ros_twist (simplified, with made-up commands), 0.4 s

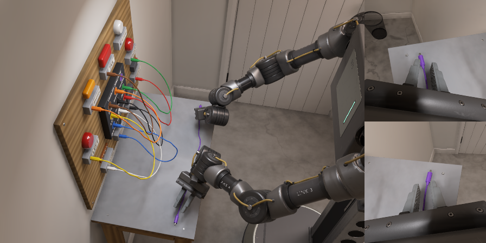R 586 -253 907, 37 -66 -65, -90 -44 -7, 23. L 588 229 910, 35 68 -64, 89 -45 1, 23. Base. Camera 472 859 2198, 11 -62 -78, -98 -19 1

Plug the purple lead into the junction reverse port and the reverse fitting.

right_twist: {linear: {x: 0.009, y: -0.024, z: -0.018}, angular: {x: -0.08, y: 0.14, z: -0.26}}
right_gripper: {position: 0.023}
left_twist: {linear: {x: 0.007, y: 0.016, z: -0.025}, angular: {x: 0.01, y: 0.02, z: 0.31}}
left_gripper: {position: 0.023}
cmd_vel: {linear: {x: 0.000, y: 0.000}, angular: {z: 0.000}}
